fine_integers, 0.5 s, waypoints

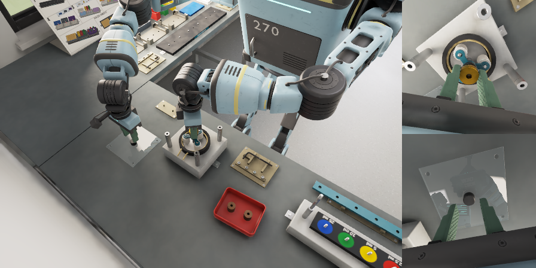R 599 -271 53, 1 0 -100, -2 -100 0, 36. L 493 -70 119, 0 0 -100, 74 67 0, 28. Base. Camera 872 272 781, -46 -38 -80, -60 80 -3
59946,-27093,5293,31384,-281,122,3581,49253,-7004,11919,12689,28729,-20,2825,0,0,0

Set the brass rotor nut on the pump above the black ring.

59939,-27089,5273,31384,-281,118,3581,49253,-7004,11819,12245,28920,-21,4325,14,5,1
